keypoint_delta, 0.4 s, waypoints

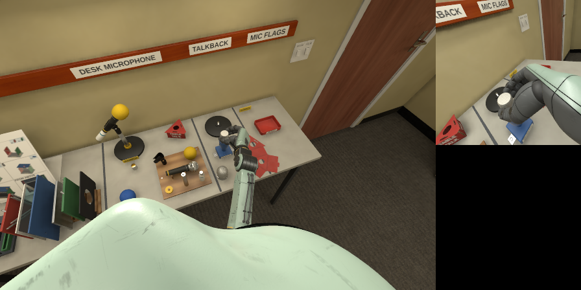R 39 759 584, -61 57 55, 67 0 74, 37, tips 19 24 149, 31 80 150, 8 80 150, -13 48 79. Base. Head 46 55. Camera 915, 0 82 57, 100 0 0

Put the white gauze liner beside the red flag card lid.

R500494500511499512488499488t501509499i500497500m500497499r500500494 B500500500
